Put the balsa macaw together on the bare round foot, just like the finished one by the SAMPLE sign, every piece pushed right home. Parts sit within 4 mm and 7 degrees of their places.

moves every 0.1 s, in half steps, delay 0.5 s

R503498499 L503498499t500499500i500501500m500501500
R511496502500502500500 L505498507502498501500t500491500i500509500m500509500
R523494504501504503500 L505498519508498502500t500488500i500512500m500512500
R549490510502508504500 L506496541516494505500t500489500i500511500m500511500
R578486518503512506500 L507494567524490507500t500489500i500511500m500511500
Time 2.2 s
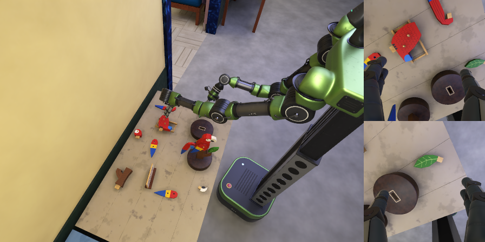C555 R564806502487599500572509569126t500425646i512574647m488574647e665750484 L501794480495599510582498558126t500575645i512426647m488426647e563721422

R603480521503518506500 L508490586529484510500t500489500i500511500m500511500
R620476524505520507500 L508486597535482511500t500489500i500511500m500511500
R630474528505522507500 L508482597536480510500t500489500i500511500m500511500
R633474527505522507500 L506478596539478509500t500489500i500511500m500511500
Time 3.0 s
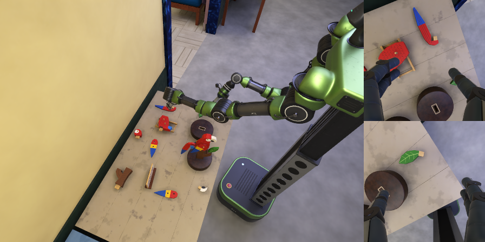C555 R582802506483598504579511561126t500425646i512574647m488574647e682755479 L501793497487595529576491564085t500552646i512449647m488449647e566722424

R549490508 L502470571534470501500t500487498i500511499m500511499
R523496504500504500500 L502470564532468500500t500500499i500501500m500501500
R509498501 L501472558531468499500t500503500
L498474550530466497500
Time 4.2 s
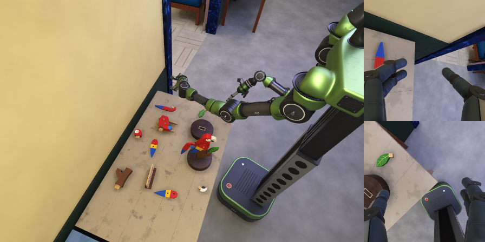C555 R613796513478597511588515545126t500425646i512574647m488574647e709754462 L501780534459568561536450579063t500541645i512461647m488461647e579730429

L514518492511462481500
L519524488509462477500
L524532484505462475500
L526534480504464474500
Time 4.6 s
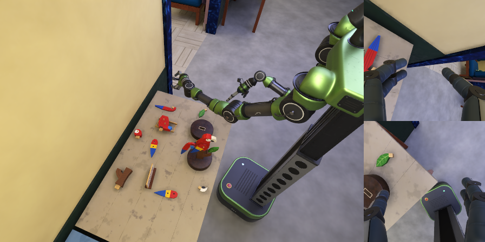C555 R613796513478597511588515545126t500425646i512574647m488574647e709754462 L501780537451565559513439578063t500541645i512461647m488461647e583732430

L532542477501466475500
L536544475499468474500
L540546475499470474500
L545548471496470472500
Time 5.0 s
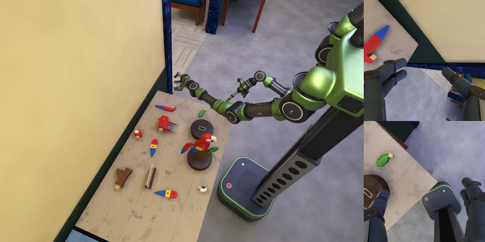C555 R613796513478597511588515545126t500425646i512574647m488574647e709754462 L503784536447568551488434574063t500541645i512461647m488461647e588735431

L551554468494470471500
L559556467490472469500
L564558466489472468500
L571560463487474467500
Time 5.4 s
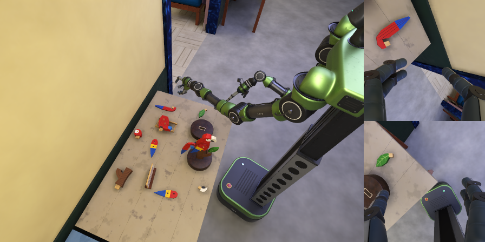C555 R613796513478597511588515545126t500425646i512574647m488574647e709754462 L508791533449576541463438569063t500541645i512461647m488461647e593737431

L576560461485476466500
L581558461485478466500
L586556460484478465500
L592554459484480465500
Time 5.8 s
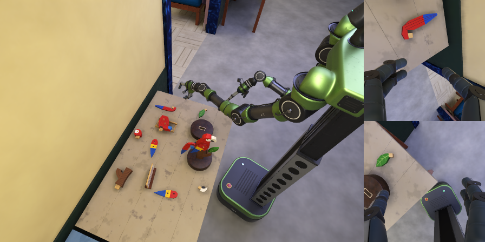C555 R613796513478597511588515545126t500425646i512574647m488574647e709754462 L517801527457585530441448563063t500541645i512461647m488461647e597739430

L592548459481482466500
L593544460481486466500
L584538463483488469500
L568528471486492476500
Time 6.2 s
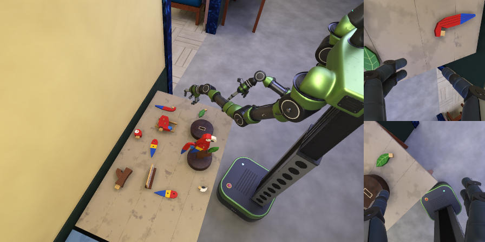C555 R613796513478597511588515545126t500425646i512574647m488574647e709754462 L530812521472594518424467556063t500541645i512461647m488461647e601741429

L544516480490494485500
L523506488
L510502494498498496500
hold
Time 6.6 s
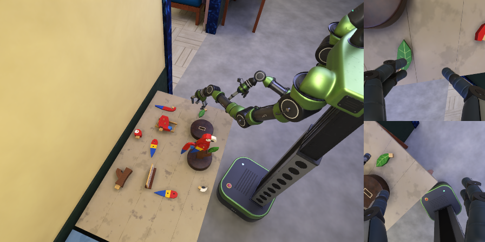C555 R613796513478597511588515545126t500425646i512574647m488574647e709754462 L546821514491599505414489550063t500541645i512461647m488461647e605742428

hold
hold
hold
hold
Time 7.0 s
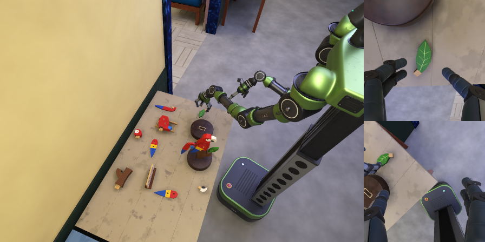C555 R613796513478597511588515545126t500425646i512574647m488574647e709754462 L554824511499600500412499547063t500541645i512461647m488461647e606743428

R502498497 L500496496
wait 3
L501508498t500497500i500503500m500503500
L501518498t500495500i500505500m500505500
L501536498t500495500i500505500m500505500
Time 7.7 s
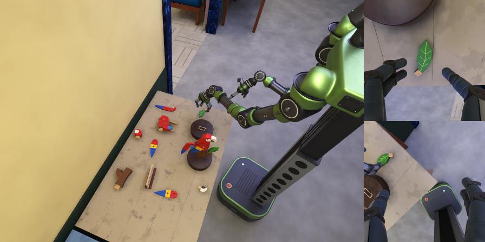C555 R613796513478597511588515545126t500425646i512574647m488574647e709754462 L554824510500600500412500547063t500541645i512461647m488461647e606743428

L501546498i500502500m500502500
L500550500t500487497i500510498m500510498
L501546498t500495499i500504499m500504499
L501536498t500501500i500499500m500499500
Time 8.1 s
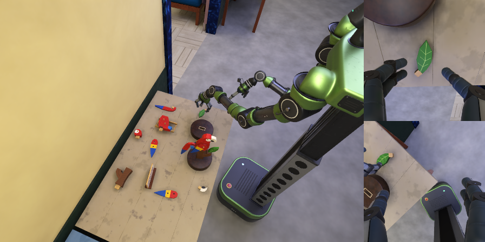C555 R613796513478597511588515545126t500425646i512574647m488574647e709754462 L554825510500600500412500547060t500539645i512462647m488462647e606743428

L502528497t500506502i500496501m500496501
L501516498t500504501
L501510498
L501504498
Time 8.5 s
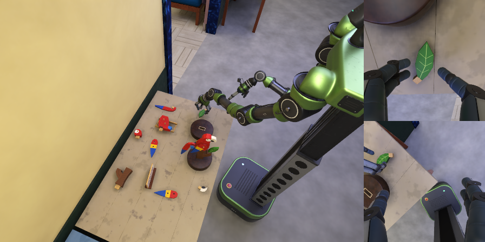C555 R613796513478597511588515545126t500425646i512574647m488574647e709754462 L554833510500600500412500547043t500530644i512470646m488470646e605741431

hold
hold
hold
Lt500495500i500505500m500505500
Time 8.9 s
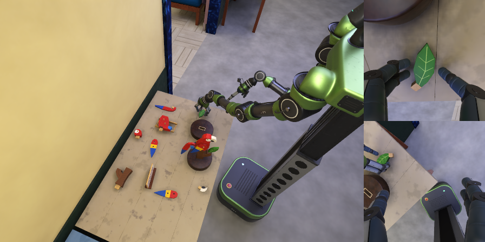C555 R613796513478597511588515545126t500425646i512574647m488574647e709754462 L554837510500600500412500547050t500534645i512467646m488467646e603738435

hold
Lt500495500i500505500m500505500
Lt500495500i500505500m500505500
Lt500495500i500505500m500505500
Lt500495500i500505500m500505500
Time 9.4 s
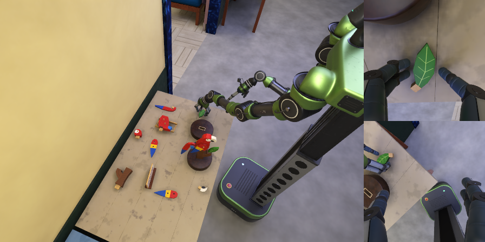C555 R613796513478597511588515545126t500425646i512574647m488574647e709754462 L554838510500600500412500547050t500534645i512467646m488467646e603738436

Lt500501500i500505500m500500501
Lt500498500i500501500m500502500
Lt500493498i500503499m500505498
Lt500488497i500506498m500508498
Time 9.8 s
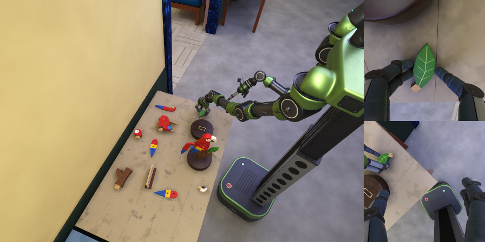C555 R613796513478597511588515545126t500425646i512574647m488574647e709754462 L554838510500600500412500547037t500528645i512473647m488473647e603738435

Li500508498m500508498
Lt500489497i500509498m500509498
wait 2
L501494498
L500488500
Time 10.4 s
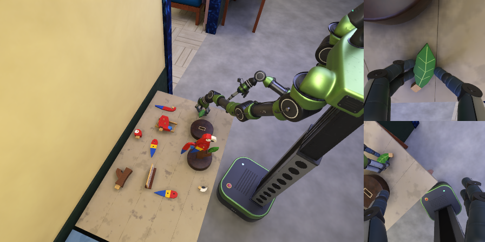C555 R613796513478597511588515545126t500425646i512574647m488574647e709754462 L554838510500600500412500547033t500525645i512476647m488475647e603738435

L496482502502502504500
L491478504504502505500
L484476511508504510500
L478478517511504513500
L475480523513506517500
L471480525515508518500
